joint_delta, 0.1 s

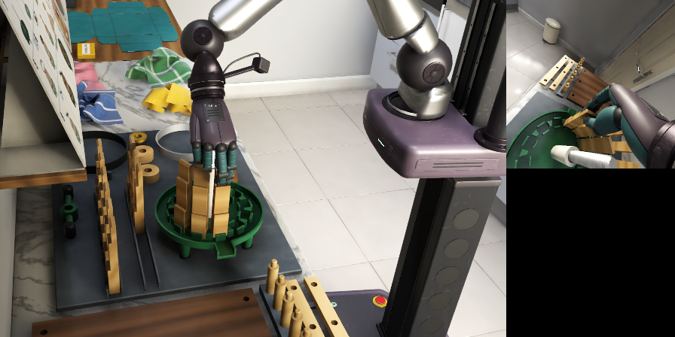R joints -1 38 21 86 31 55 -95, 515 248 195, -3 1 -100, -9 100 2, 3, tips 14 37 124, 23 54 126, 7 56 125, -10 40 63, -21 38 55. Torso joints 752. Base. Camera 630 1134 791, -16 -83 -54, -99 14 7

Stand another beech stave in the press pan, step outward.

R511513504496508505487497t505528488i497484493m498488493r500500500l500500500
